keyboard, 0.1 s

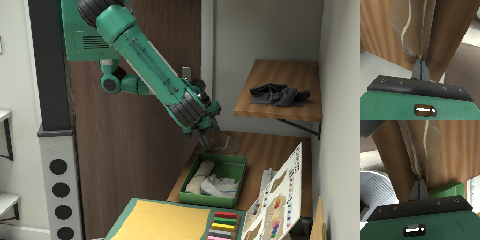R 102 784 1775, 40 91 7, 88 -37 -29, 2. L 150 783 1969, 42 90 10, -88 38 28, 2. Base. Camera 1629, 0 35 94, 100 1 0

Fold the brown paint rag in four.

R> a5 f6 w1 j1 L> a6 f7 w1 j1
